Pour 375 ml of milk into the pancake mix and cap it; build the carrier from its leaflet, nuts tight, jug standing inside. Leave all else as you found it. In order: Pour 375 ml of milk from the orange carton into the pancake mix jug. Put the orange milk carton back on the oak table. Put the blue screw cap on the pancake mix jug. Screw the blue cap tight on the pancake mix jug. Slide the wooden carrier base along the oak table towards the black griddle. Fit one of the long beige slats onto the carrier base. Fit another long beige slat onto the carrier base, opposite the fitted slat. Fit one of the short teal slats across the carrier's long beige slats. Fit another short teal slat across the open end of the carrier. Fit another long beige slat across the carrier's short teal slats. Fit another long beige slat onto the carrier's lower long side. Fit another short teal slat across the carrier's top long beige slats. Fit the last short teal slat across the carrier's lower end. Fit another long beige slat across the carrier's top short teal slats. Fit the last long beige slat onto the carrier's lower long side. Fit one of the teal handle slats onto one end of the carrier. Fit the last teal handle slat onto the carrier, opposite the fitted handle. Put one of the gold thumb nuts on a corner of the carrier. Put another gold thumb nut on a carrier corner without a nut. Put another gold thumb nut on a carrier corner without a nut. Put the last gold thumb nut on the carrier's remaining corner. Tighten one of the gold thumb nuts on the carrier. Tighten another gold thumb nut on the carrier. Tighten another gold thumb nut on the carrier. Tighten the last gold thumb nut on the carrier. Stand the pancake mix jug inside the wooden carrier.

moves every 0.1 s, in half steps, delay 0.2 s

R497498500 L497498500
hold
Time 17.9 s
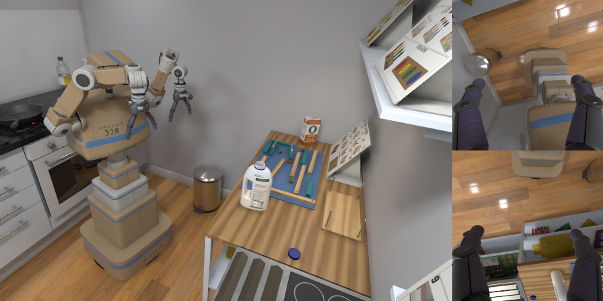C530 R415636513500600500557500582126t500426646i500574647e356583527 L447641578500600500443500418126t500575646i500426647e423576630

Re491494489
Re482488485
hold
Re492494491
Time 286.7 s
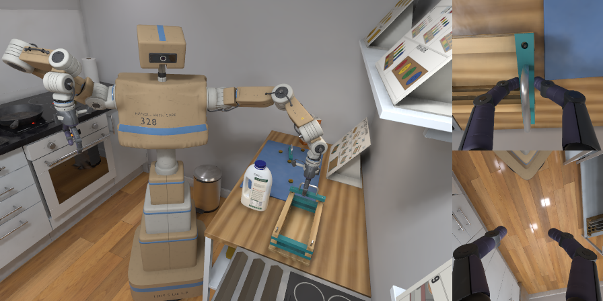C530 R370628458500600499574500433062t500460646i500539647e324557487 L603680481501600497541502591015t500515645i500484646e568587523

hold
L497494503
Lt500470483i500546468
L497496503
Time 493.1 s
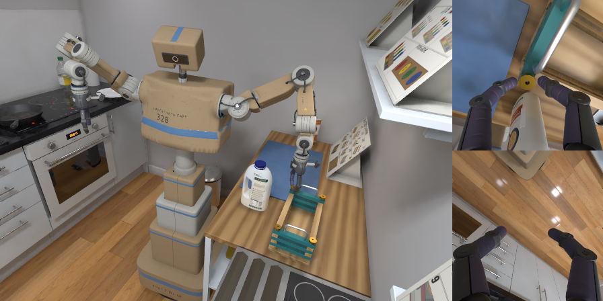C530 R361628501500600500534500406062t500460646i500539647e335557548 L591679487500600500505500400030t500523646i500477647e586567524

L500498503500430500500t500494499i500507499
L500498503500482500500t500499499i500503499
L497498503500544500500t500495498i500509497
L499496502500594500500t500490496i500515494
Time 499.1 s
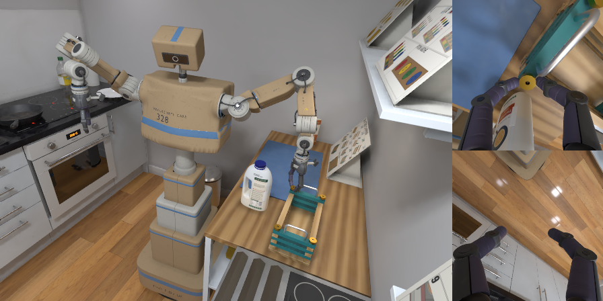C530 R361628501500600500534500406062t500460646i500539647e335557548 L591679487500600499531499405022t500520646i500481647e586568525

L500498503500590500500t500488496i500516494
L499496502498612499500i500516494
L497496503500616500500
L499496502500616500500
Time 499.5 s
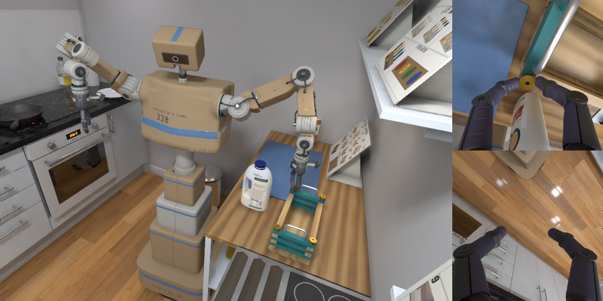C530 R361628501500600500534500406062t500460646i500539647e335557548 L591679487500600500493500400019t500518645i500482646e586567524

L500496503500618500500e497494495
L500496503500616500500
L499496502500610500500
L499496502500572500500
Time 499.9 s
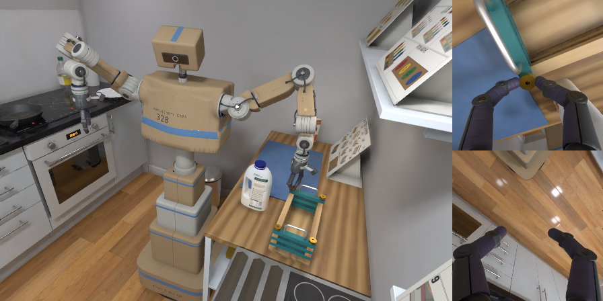C530 R361628501500600500534500406062t500460646i500539647e335557548 L591679487500600500422500438019t500518645i500482646e585565522

L499496502499530502500
hold
hold
L497496503498498499500t500492497i500512496
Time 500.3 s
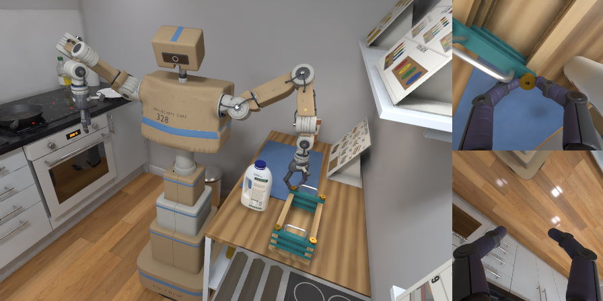C530 R361628501500600500534500406062t500460646i500539647e335557548 L591679487500600500403500476019t500518645i500482646e584564521

L497496503498490499500t500497499i500504499
L499496502500450500500t500501500i500499500
L499496502500406500500t500503500i500497500
L499496502500380500500
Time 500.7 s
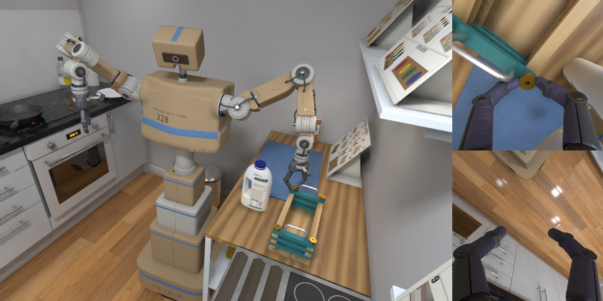C530 R361628501500600500534500406062t500460646i500539647e335557548 L591679487500600499405500470020t500518645i500482646e584564521

L499498504500378500500
L499498504500376500500
L497498503500384500500
L499496502500426500500t500501500i500499500e505510507
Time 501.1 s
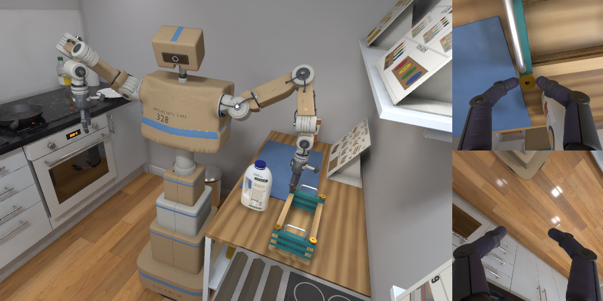C530 R361628501500600500534500406062t500460646i500539647e335557548 L591679487500600500458500409026t500521645i500479646e585566523

hold
L499496502500494500500
Lt500501500
hold
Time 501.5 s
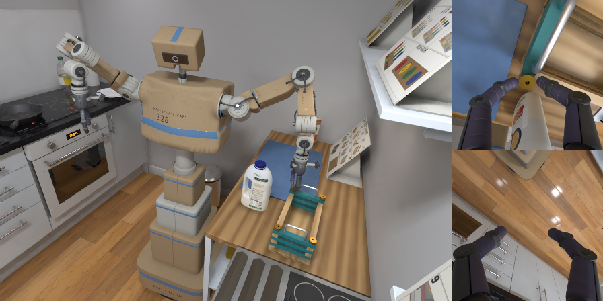C530 R361628501500600500534500406062t500460646i500539647e335557548 L591679486500600500501500400027t500522645i500478646e586567524

L500498503500496500500t500497501i500504501
L500498503500462500500
L499498504500434500500t500496500i500505500
L499498504500446500500t500499499i500502499
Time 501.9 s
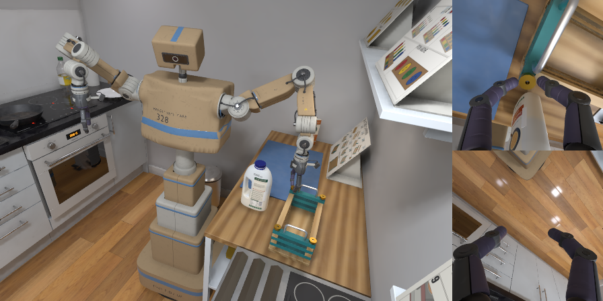C530 R361628501500600500534500406062t500460646i500539647e335557548 L591679487500600500505500400025t500521646i500479647e586567524

L499498502500488500500t500495498i500508497
L499496502500544500500t500490497i500513495
L499496502500590500500t500487495i500517493
L500496503498612499500
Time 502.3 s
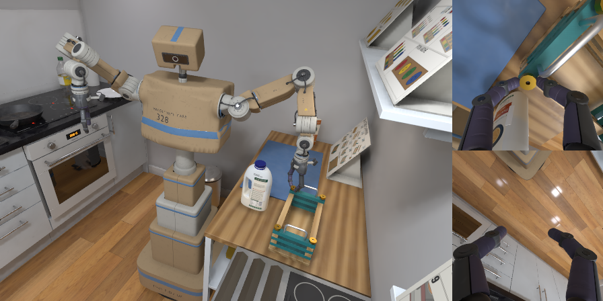C530 R361628501500600500534500406062t500460646i500539647e335557548 L591679487500600500530500404021t500519646i500482646e587568525

L499496504498618499500t500488496i500517493
L499496504500618500500t500489496e497494495
L499496502500618500500
L499496502500618500500
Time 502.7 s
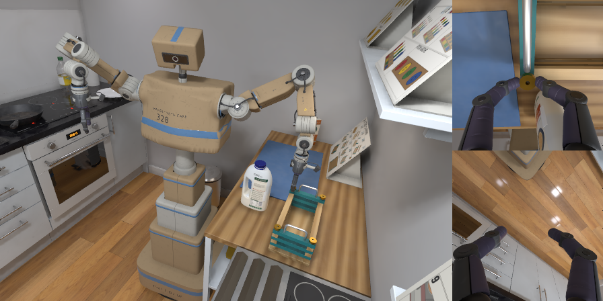C530 R361628501500600500534500406062t500460646i500539647e335557548 L591679487500600500454500411019t500518646i500483646e585566523

L499496502498608499500
L499496502500570500500
hold
hold
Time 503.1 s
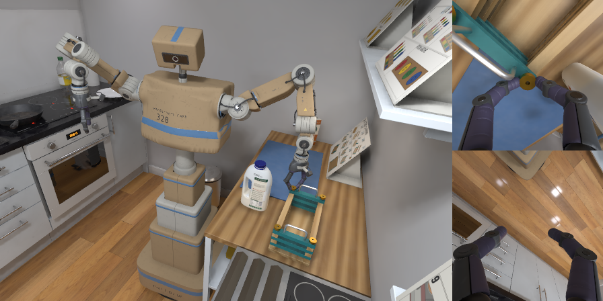C530 R361628501500600500534500406062t500460646i500539647e335557548 L591679487500600500405500470019t500518646i500483646e585564521

hold
Lt500494498i500509497
L497494503498492499500t500499500i500501500
L497494503498452499500t500502500i500498500
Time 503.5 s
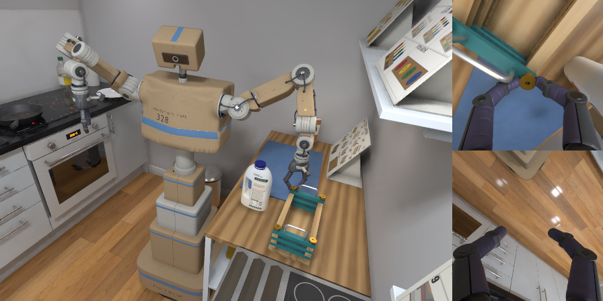C530 R361628501500600500534500406062t500460646i500539647e335557548 L591679487500600500403500475019t500518646i500483646e584564520

L499496502500408500500t500503500i500497500
L499498502500386500500
L497498503500382500500t500502500
L499498504500380500500e507514514
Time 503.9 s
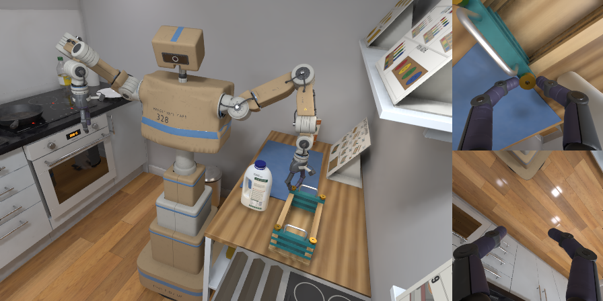C530 R361628501500600500534500406062t500460646i500539647e335557548 L591679487500600500422500437025t500521646i500479647e585565521

L500496503500382500500i500499500
L499496502500382500500
L499496502500390500500t500501500
L499498502500430500500
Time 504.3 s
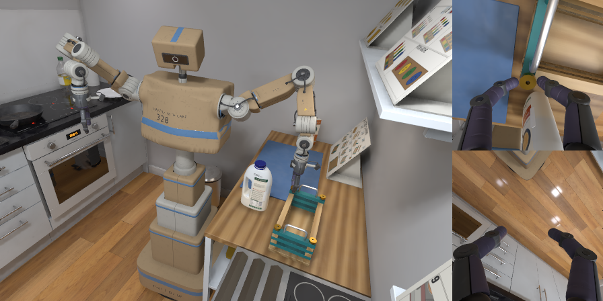C530 R361628501500600500534500406062t500460646i500539647e335557548 L591679487500600500497500400027t500522646i500479647e586567524

hold
hold
L499496504498500499500
hold
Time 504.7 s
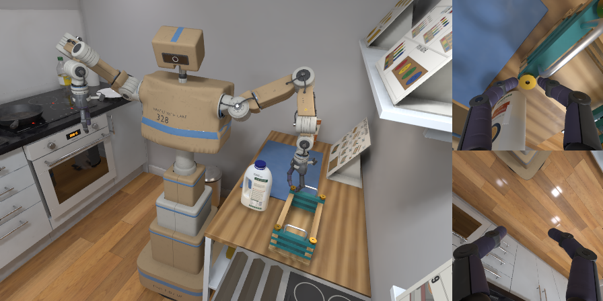C530 R361628501500600500534500406062t500460646i500539647e335557548 L591679486500600500538500407028t500523646i500478647e586568524

L499496502500500500500
L499498502
hold
Lt500495500i500505500
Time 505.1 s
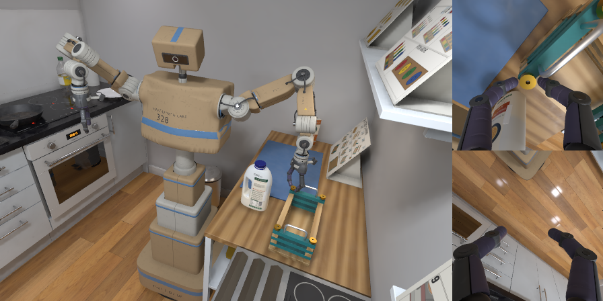C530 R361628501500600500534500406062t500460646i500539647e335557548 L591679487500600500538500407028t500523646i500478647e586568525

hold
Li500505500
Lt500501500i500505500
L499498502500508500500t500496499i500506498
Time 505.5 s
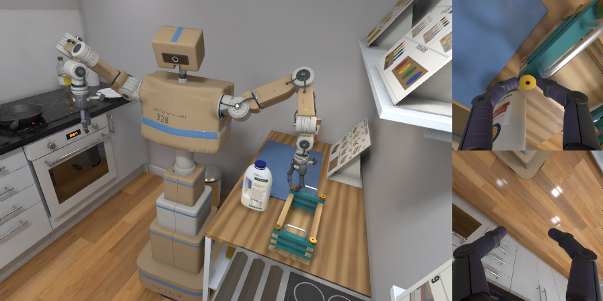C530 R361628501500600500534500406062t500460646i500539647e335557548 L591679487500600500538500407022t500520646i500481647e586568525

L499498502500548500500t500491497i500512495
L499498502500592500500t500486495i500517492
L500496503498614499500t500488495i500517493
L500496503498618499500t500488495i500518493
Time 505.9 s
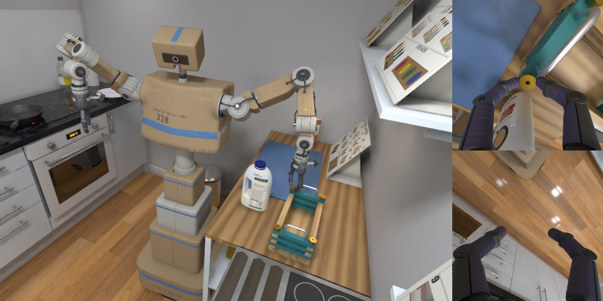C530 R361628501500600500534500406062t500460646i500539647e335557548 L591679487500600500516500401019t500519646i500483646e586568524

L500496503500620500500t500488496e498494496
L499496502500618500500
L499496502500620500500
L499496502500614500500
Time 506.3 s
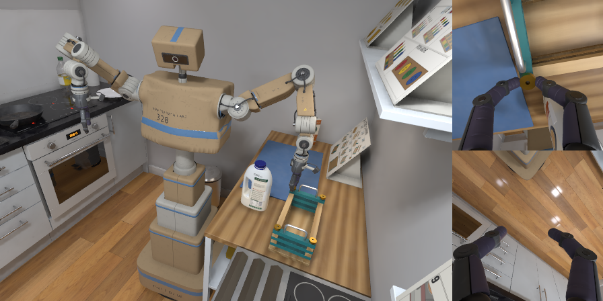C530 R361628501500600500534500406062t500460646i500539647e335557548 L591679487500600500438500422019t500518646i500483646e585566522

L499496502500572500500
hold
hold
hold
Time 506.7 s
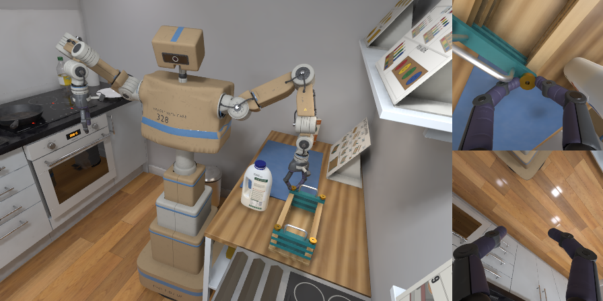C530 R361628501500600500534500406062t500460646i500539647e335557548 L591679487500600500403500475019t500518646i500483646e584564521

Lt500494498i500509497
L499496502499490502500t500499500i500501500
L499496502499450502500t500502500i500498500
L499498502500406500500t500504500i500496500
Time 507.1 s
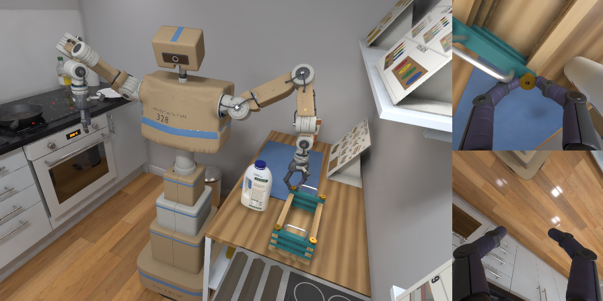C530 R361628501500600500534500406062t500460646i500539647e335557548 L591679487500600500403500474019t500518646i500482647e584564521

L499498504500382500500
L497498503500376500500
L499496502500376500500
L499496502500386500500t500501500
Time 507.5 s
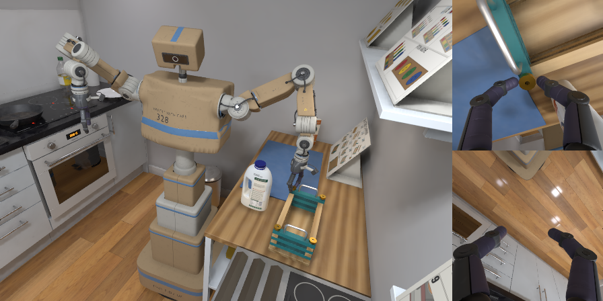C530 R361628501500600500534500406062t500460646i500539647e335557548 L591679486500600499440499420027t500522646i500478647e585565522

L500498503500426500500
L499498504
hold
hold
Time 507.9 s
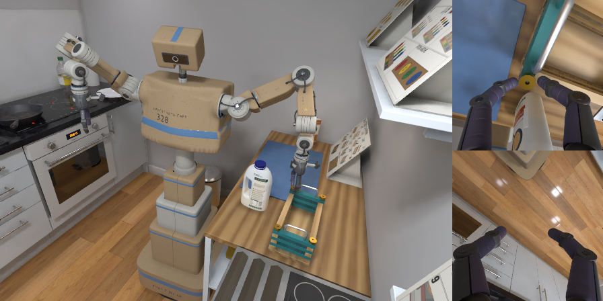C530 R361628501500600500534500406062t500460646i500539647e335557548 L591679487500600500501500400028t500523646i500478647e586567524

L499496502500468500500t500495500i500505500e505508504
L499496502500442500500
L500498503500454500500t500495500i500505500
L500498503500490500500i500501500
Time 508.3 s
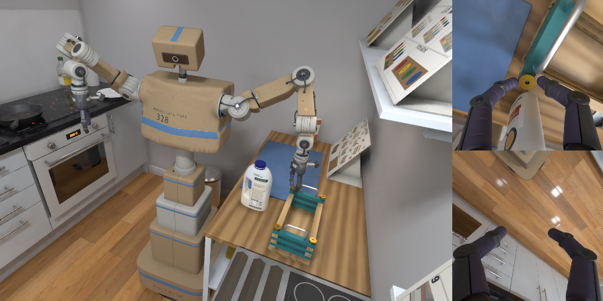C530 R361628501500600500534500406062t500460646i500539647e335557548 L591679486500600500515500401025t500521646i500480647e586567524

L499498502501544498500t500495498i500507497
L499496502501586498500t500491497i500514495
L497496503500610500500t500488495i500519492
L499496504499612502500
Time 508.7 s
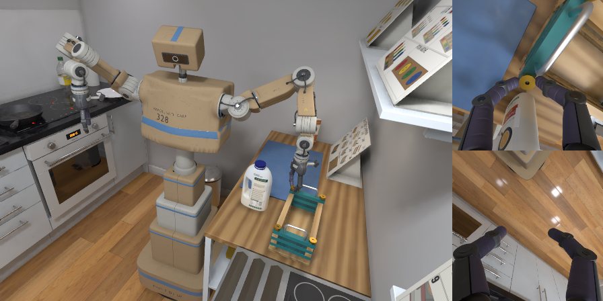C530 R361628501500600500534500406062t500460646i500539647e335557548 L591679486501600500508500400020t500518646i500481647e586568524

L500496503500612500500t500488495i500519493
L499496502500612500500i500518493e497494495
L499496502500612500500
L500496503499606502500
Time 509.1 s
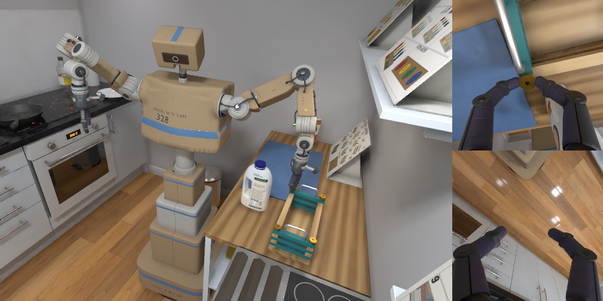C530 R361628501500600500534500406062t500460646i500539647e335557548 L591679487500600500434501425019t500518646i500483646e585565522

L500496503500570500500
L499496502498528499500
hold
hold
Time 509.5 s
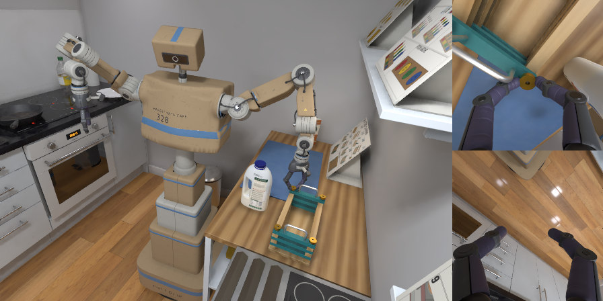C530 R361628501500600500534500406062t500460646i500539647e335557548 L591679487500600500403500475019t500518646i500483646e584564520

L499496502500498500500t500491497i500514495
L499496502500490500500t500497499i500505499
L499496502499450502500t500501500i500499500
L499496502499404502500t500503500i500497500
